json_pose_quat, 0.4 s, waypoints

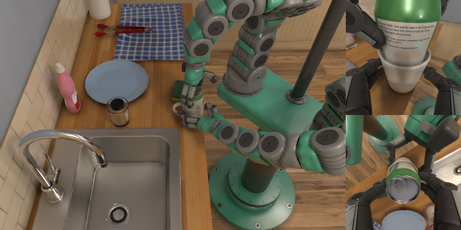R 396 -189 1046, 0 0 -100, 94 34 0, 57, tips 0 -38 145, 12 36 146, -12 35 147. L 396 -183 967, -16 -91 -38, -98 18 0, 70, tips 0 44 145, 12 -43 147, -12 -42 147. Camera 932 310 1847, -41 -47 -78, -75 66 0
{"right": {"position": [0.396, -0.189, 1.046], "rotation": [0.001, -0.573, -0.820, 0.000], "gripper": 0.057, "thumb": [0.000, -0.038, 0.145], "index": [0.012, 0.036, 0.146], "middle": [-0.012, 0.035, 0.147]}, "left": {"position": [0.396, -0.183, 0.967], "rotation": [0.427, 0.534, -0.637, 0.356], "gripper": 0.070, "thumb": [0.000, 0.044, 0.145], "index": [0.012, -0.043, 0.147], "middle": [-0.012, -0.042, 0.147]}}

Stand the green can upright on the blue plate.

{"right": {"position": [0.396, -0.189, 1.076], "gripper": 0.042, "thumb": [0.000, -0.003, 0.134], "index": [0.012, 0.008, 0.139], "middle": [-0.012, 0.007, 0.140]}, "left": {"position": [0.396, -0.182, 0.967], "rotation": [0.430, 0.532, -0.634, 0.360], "gripper": 0.055, "thumb": [0.000, 0.009, 0.136], "index": [0.012, -0.013, 0.141], "middle": [-0.012, -0.013, 0.141]}}
